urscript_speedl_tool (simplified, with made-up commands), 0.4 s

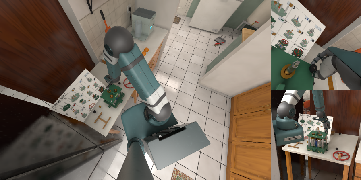R -240 745 434, -2 100 1, -72 -2 69, 6, tips 3 31 124, 23 59 126, 7 45 70. Base. Camera 929, 0 90 44, 100 0 0

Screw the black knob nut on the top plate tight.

speedl(in_tool([0.000, 0.000, 0.000, 0.00, 0.00, 0.00]), a=5)
rq_move(247)
set_thumb([-0.008, -0.037, 0.006])
set_index([-0.006, 0.039, 0.010])
set_middle([0.000, 0.000, 0.000])
set_base([0.000, 0.000, 0.000])
